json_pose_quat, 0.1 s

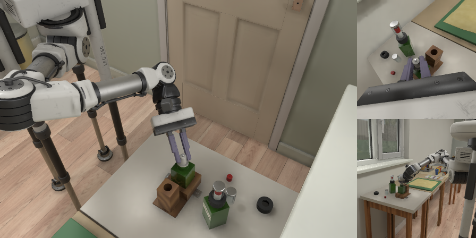R 706 36 138, 74 -32 -60, -41 -91 -1, 17. Base. Camera 1055 -293 780, -51 47 -72, 68 73 -1
{"arm": {"position": [0.706, 0.036, 0.138], "rotation": [0.090, 0.873, -0.189, 0.441], "gripper": 0.017}, "base": [0.000, 0.000, 0.000]}

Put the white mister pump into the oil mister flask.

{"arm": {"position": [0.705, 0.036, 0.136], "rotation": [0.090, 0.873, -0.189, 0.440], "gripper": 0.011}}
